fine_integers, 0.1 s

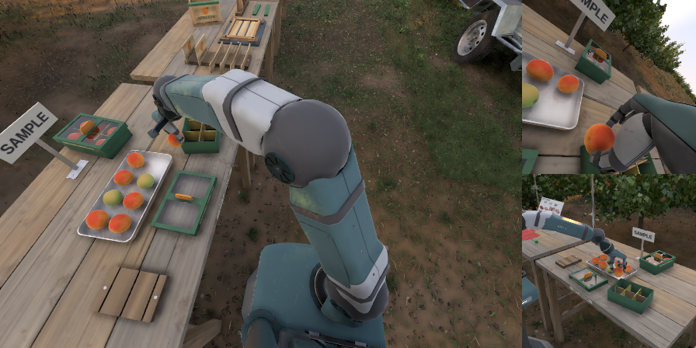R 405 549 115, 5 -3 -100, 49 87 0, 30, tips 15 15 124, 15 76 125, 6 44 65. Base. Camera 8 185 594, 53 9 -84, 17 -98 0
40489,54874,11522,7750,29901,-224,3011,1475,1486,12430,1488,7556,12525,607,4440,6490,0,0,0

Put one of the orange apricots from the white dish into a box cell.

44655,49940,11608,8283,29346,-392,1529,1495,2199,12366,1530,6910,12470,607,4481,6420,0,0,1
